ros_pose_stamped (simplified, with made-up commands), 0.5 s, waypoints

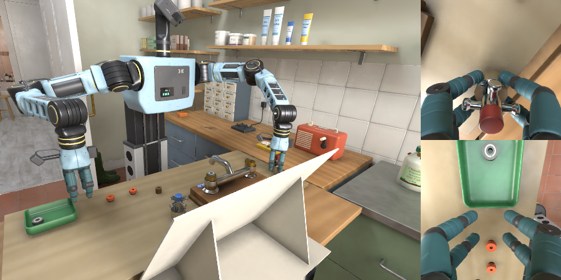R 289 -488 78, 0 -1 -100, -98 19 0, 34, tips 18 -25 131, 19 25 131, -19 25 131, -19 -25 131. L 573 147 36, 0 0 -100, -36 93 0, 20, tips 18 19 130, 19 -18 130, -19 -17 130, -19 18 130. Base. Camera 914 -685 446, -60 72 -34, 76 65 5
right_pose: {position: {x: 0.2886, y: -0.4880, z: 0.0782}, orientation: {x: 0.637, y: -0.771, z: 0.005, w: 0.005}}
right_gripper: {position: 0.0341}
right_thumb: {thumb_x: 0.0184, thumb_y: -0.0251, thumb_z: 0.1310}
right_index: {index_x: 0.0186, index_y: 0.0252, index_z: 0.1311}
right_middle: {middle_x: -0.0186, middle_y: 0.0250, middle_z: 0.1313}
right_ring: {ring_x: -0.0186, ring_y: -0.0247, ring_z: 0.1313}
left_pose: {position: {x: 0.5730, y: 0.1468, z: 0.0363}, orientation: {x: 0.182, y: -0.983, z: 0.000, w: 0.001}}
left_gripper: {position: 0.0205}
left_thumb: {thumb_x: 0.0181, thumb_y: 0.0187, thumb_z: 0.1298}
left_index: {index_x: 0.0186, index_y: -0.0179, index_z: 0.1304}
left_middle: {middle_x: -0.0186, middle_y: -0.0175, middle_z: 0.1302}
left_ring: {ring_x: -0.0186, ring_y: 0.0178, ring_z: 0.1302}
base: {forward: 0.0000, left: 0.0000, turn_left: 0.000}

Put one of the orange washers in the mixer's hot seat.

right_pose: {position: {x: 0.3052, y: -0.3987, z: 0.0647}, orientation: {x: 0.640, y: -0.768, z: -0.003, w: 0.001}}
right_gripper: {position: 0.0342}
right_index: {index_x: 0.0186, index_y: 0.0253, index_z: 0.1310}
right_middle: {middle_x: -0.0186, middle_y: 0.0246, middle_z: 0.1312}
right_ring: {ring_x: -0.0186, ring_y: -0.0248, ring_z: 0.1312}
left_pose: {position: {x: 0.5730, y: 0.1471, z: 0.0369}, orientation: {x: 0.182, y: -0.983, z: 0.000, w: 0.001}}
left_gripper: {position: 0.0056}
left_thumb: {thumb_x: 0.0167, thumb_y: 0.0035, thumb_z: 0.1238}
left_index: {index_x: 0.0216, index_y: 0.0080, index_z: 0.1174}
left_middle: {middle_x: -0.0146, middle_y: 0.0077, middle_z: 0.1182}
left_ring: {ring_x: -0.0146, ring_y: -0.0082, ring_z: 0.1172}
base: {forward: -0.0004, left: 0.0000, turn_left: 0.000}
